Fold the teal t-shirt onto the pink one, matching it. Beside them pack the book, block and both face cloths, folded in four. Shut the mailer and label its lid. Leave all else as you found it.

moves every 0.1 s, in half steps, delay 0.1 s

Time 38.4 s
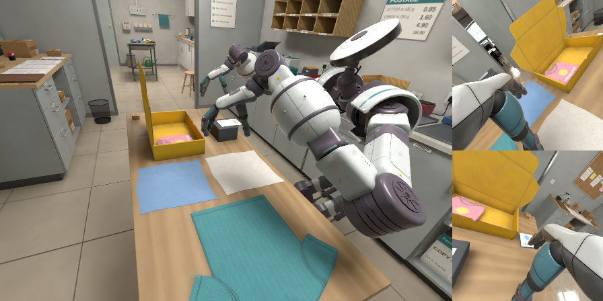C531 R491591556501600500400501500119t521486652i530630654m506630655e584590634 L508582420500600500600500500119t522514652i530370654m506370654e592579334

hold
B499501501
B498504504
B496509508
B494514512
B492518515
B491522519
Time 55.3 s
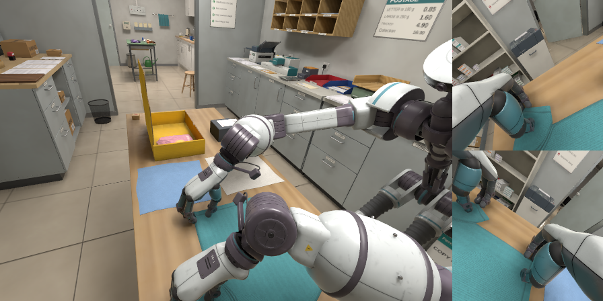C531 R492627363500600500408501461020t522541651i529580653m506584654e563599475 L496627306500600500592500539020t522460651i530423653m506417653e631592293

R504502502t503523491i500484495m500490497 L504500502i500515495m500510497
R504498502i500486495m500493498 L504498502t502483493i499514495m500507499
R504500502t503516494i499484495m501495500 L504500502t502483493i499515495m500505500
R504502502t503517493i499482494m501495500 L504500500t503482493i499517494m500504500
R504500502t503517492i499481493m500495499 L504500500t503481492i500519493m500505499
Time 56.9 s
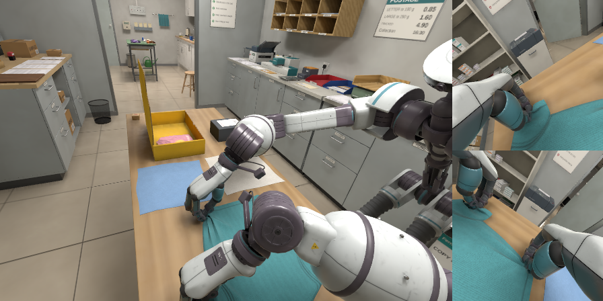C531 R495627364500600500408500461000t521562647i531569654m506569652e563600478 L499627307500600500592500539000t521446650i529430654m506434652e634594291

L500502500t505472487i500526489
hold
Lt503471486
Lm500508497
Lm500508496
Li496525488
Lt503470485
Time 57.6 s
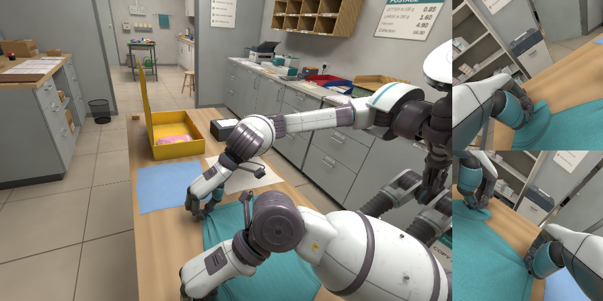C531 R495627364500600500408500461000t519561648i525570654m505569653e563600478 L499627307500600500592500539000t523446651i533432655m506436652e634594291

R500500500498500502500 L500494500i497526488
R498492500498500504500 L504480500498500504500
R498486500498500506500 L506466502498500506500
R500482500498500506500t507522489 L508460502498500506500
R502484502498500506500 L510460505498500506500
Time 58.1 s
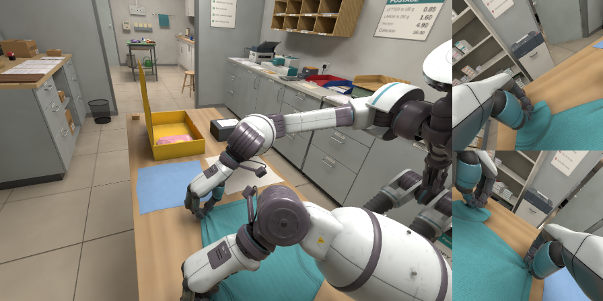C531 R495625364497600499408497461000t519561648i526570654m505569653e563600479 L500622307497600499592503539000t522446651i531431655m506436652e635593289

R502486502498500506500 L514464505498500506500e513488483
R502490502498500506500 L518466507498500506500e515488481
R504490502498500506500 L520468509498500506500e515492483
R506488502498500506500 L524470509498500506500
R508490502498500506500 L525472511498500504500
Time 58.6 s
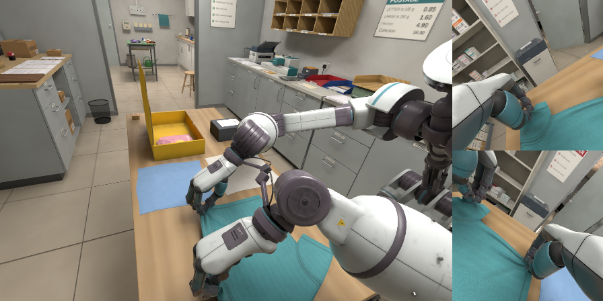C531 R495622364491600497408491461000t519561648i526570654m505569653e563600481 L504612309491600496592510539000t522446651i531431655m506436652e638590285

R508492502496500506500 L527476512498500504500
R508492502496500506500 L527480512498500506500
R510492505498500506500 L529484512498500506500
R512494505498500506500 L531484514498500506500
R512494507498500508500e503498518 L535484514498500506500
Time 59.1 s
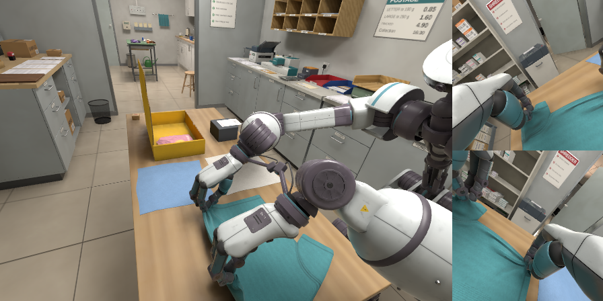C531 R497619365485599494409484461000t519561648i526570654m505569653e564601484 L512606312485599494591516539000t522446651i531431655m506436652e644591280

R512494505498500508500 L537488518498500506500
R510494505498500506500 L531492514498500506500
R506500502 L516498507
hold
hold
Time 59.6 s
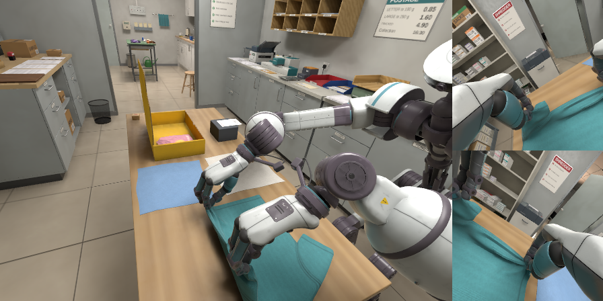C531 R500618366480598492410479462000t519561648i526570654m505569653e565602488 L519604315480598492590521538000t522446651i531431655m506436652e649593276

hold
R500498500
hold
R500498500
R500498500
hold
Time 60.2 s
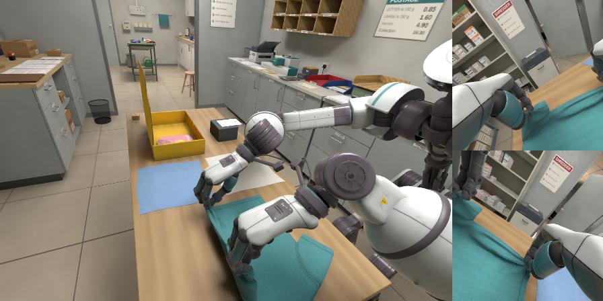C531 R499618366481598492410479462000t519561648i526570654m505569653e565602488 L518604315481598492590521538000t522446651i531431655m506436652e649592277

hold
hold
R504500502498500502500 L518502507498500502500e513498491
R508500504498500506500 L533504514496500506500e525504483
R512500507498500508500 L541506516496500508500e529510482
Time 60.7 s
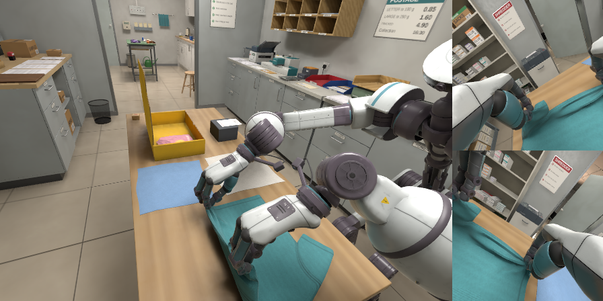C531 R500618366480597491410478462000t519561648i526570654m505569653e565602489 L521604316480598491590522538000t522446651i531431655m506436652e650592276

R512502505498500508500 L539510518498500508500
R510506505496500506500 L537514516498500506500
R510506507498500506500 L535518516498500506500
R512504507498500508500 L535518514498500506500
R512504505498500508500 L535522516498500506500
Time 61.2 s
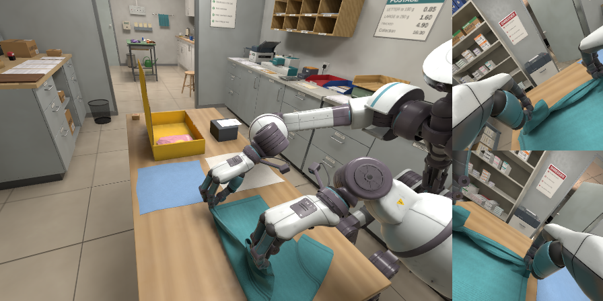C531 R503618368473596489412471462000t519561648i526570654m505569653e567604493 L531607321473595488588530538000t522446651i531431655m506436652e658596271

R512508505498500506500 L533526516498500506500
R512510507496500506500 L531532514496500506500e527520492
R512510507496500508500 L529534514496500506500e527516492
R510510507498500508500 L529532514498500506500e527518492
R510512505498500506500 L529532514498500506500e526520494
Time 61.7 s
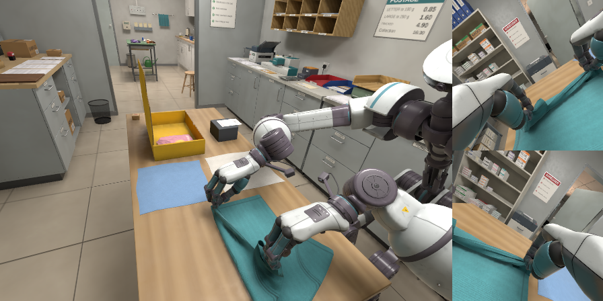C531 R505620369466593485414463464000t519561648i526570654m505569653e569608497 L539615325467593486586536536000t522446651i531431655m506436652e665602269

R510514505498500506500 L525532513498500506500
R508514504498500506500 L523532511498500506500
R508516504498500506500 L522530509498500506500
L512520505
R502502502 L504508502
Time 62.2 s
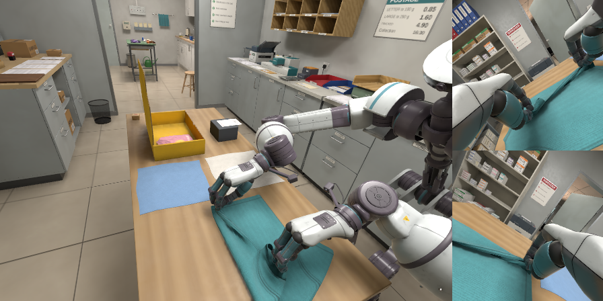C531 R508623370462591483416458464000t519561648i526570654m505569653e571611500 L545622327462591484584542536000t522446651i531431655m506436652e672608268

hold
hold
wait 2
R500502500
R498502500
R498502500
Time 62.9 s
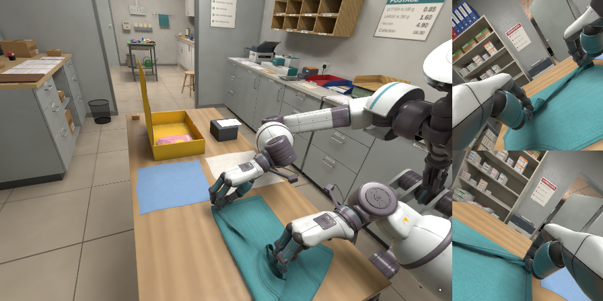C531 R508624371461591483417458464000t519561648i526570654m505569653e571611501 L546623328461591484583542536000t522446651i531431655m506436652e672608268

hold
hold
R498494500 L488482495
R494490498 L478462491
R492488498 L473456488e478474499
R492488496e494488498 L473460486e480474499
